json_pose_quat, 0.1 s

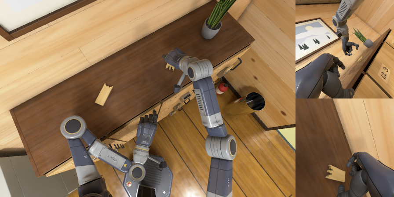R 731 35 1348, 40 -16 -90, 42 91 3, 34, tips 16 13 110, 15 80 111, 6 44 74, -10 40 66, -22 39 60. L 454 91 1309, 78 7 -63, -63 14 -76, 38, tips 15 -10 124, 15 -83 125, 6 -43 74, -10 -40 66, -21 -40 59. Camera 326 88 2035, 28 5 -96, 21 -98 1
{"right": {"position": [0.731, 0.035, 1.348], "rotation": [0.220, 0.214, 0.951, -0.035], "gripper": 0.034, "thumb": [0.016, 0.013, 0.110], "index": [0.015, 0.080, 0.111], "middle": [0.006, 0.044, 0.074], "ring": [-0.010, 0.040, 0.066], "little": [-0.022, 0.039, 0.060]}, "left": {"position": [0.454, 0.091, 1.309], "rotation": [0.346, -0.604, 0.670, -0.258], "gripper": 0.038, "thumb": [0.015, -0.010, 0.124], "index": [0.015, -0.083, 0.125], "middle": [0.006, -0.043, 0.074], "ring": [-0.010, -0.040, 0.066], "little": [-0.021, -0.040, 0.059]}}

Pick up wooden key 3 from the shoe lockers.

{"right": {"position": [0.746, 0.050, 1.328], "rotation": [0.237, 0.189, 0.952, -0.047], "thumb": [0.015, 0.013, 0.110], "index": [0.015, 0.080, 0.110], "ring": [-0.010, 0.040, 0.065], "little": [-0.021, 0.039, 0.060]}, "left": {"position": [0.457, 0.096, 1.318], "rotation": [0.338, -0.621, 0.639, -0.302], "thumb": [0.014, -0.010, 0.124], "middle": [0.006, -0.043, 0.073]}}
